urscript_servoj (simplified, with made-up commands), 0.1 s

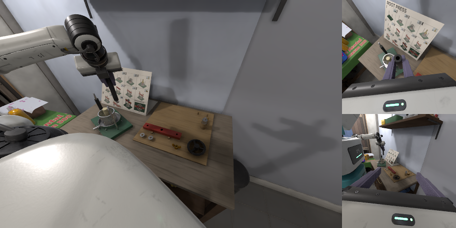R joints 20 51 30 104 -50 97 -35, 376 -294 410, 22 96 -18, 97 -23 -6, 128. L joints 67 114 -48 129 -109 96 82, 297 597 314, 25 58 -77, 92 -38 0, 20. Torso joints 376. Base. Head 43 41. Camera 131 58 553, 55 51 -66, 68 -73 0
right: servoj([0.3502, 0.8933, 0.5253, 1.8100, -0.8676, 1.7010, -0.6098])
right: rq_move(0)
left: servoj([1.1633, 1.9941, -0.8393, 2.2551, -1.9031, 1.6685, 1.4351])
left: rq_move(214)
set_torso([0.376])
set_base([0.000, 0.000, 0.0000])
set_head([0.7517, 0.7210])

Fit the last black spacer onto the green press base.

right: servoj([0.3518, 0.8940, 0.5224, 1.8089, -0.8686, 1.7002, -0.6100])
left: servoj([1.2099, 2.1466, -0.9323, 2.2673, -1.8829, 1.5589, 1.3684])
left: rq_move(254)
set_base([0.000, 0.000, -0.0001])
set_head([0.7503, 0.7207])
